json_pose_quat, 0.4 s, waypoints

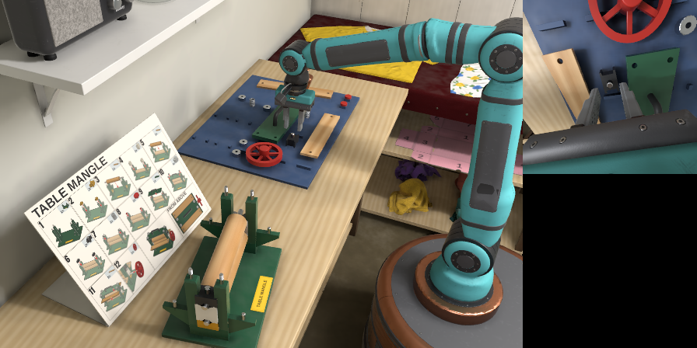R 643 -113 79, 0 0 -100, 100 -1 0, 33. Base. Camera 299 1205 934, 25 -75 -61, -94 -33 1
{"arm": {"position": [0.643, -0.113, 0.079], "rotation": [0.001, 0.712, 0.703, 0.002], "gripper": 0.033}, "base": [0.000, 0.000, 0.000]}

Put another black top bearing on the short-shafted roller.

{"arm": {"position": [0.642, -0.113, 0.048], "rotation": [0.000, 0.706, 0.708, 0.002]}}
